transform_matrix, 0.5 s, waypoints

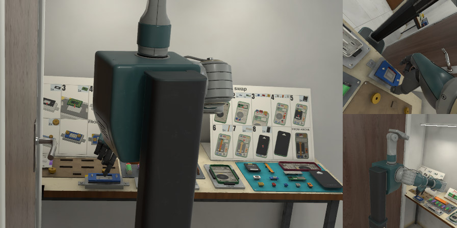R 499 -40 61, 8 32 -95, -97 24 0, 51, tips 15 3 125, 17 93 126, 5 45 89, -10 40 66, -22 39 59. Base. Camera -1098 444 768, 88 -39 -29, -38 -92 9
matrix: -0.228 -0.971 0.076 0.499 -0.917 0.240 0.317 -0.040 -0.326 0.002 -0.945 0.061; gripper: 0.051; thumb: 0.015 0.003 0.125; index: 0.017 0.093 0.126; middle: 0.005 0.045 0.089; ring: -0.010 0.040 0.066; little: -0.022 0.039 0.059
base: 0.000 0.000 0.000

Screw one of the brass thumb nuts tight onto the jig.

gripper: 0.096; thumb: 0.015 -0.012 0.124; index: 0.023 0.106 0.125; middle: 0.006 0.107 0.125
